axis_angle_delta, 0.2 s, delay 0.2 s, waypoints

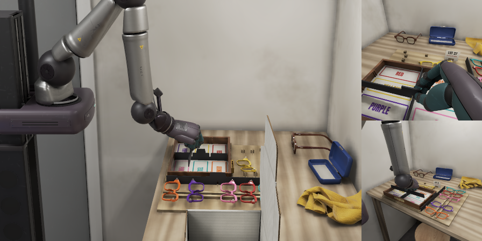R 479 24 81, 15 57 -81, 99 -13 10, 0, tips 15 40 124, 24 53 126, 6 52 125, -10 43 56, -22 42 51. Base. Camera 469 -1728 731, -1 95 -31, 100 1 -1

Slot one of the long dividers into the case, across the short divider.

position: 0.0 0.0 -0.4; rotation: 0.19 0.08 0.98 0.6; thumb: 0.2 1.8 -0.7; index: -0.3 -0.9 -0.4; middle: -0.1 -1.0 -0.6; ring: 0.0 -0.1 0.0; little: 0.0 0.0 0.0
base: 0.0 0.0 0.0
